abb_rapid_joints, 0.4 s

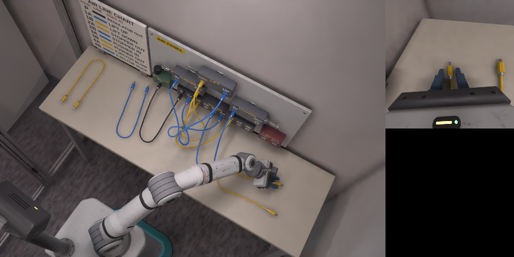R joints 32 36 85 -53 34 78, 616 -473 876, 21 -67 -71, -95 -30 0, 28. Torso joints 313. Base. Camera 12 -357 2536, 35 17 -92, 53 -85 4
MoveAbsJ [32.5,35.5,84.7,-53.1,34.5,78.2], vmax, fine, tool0;
g_MoveTo 28.5;
Set_torso [312.6];
Set_base [0.0,0.0,0.0];

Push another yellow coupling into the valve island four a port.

MoveAbsJ [32.5,35.5,84.7,-53.0,34.5,78.1], vmax, fine, tool0;
g_MoveTo 0.5;
Set_base [0.1,0.0,0.0];
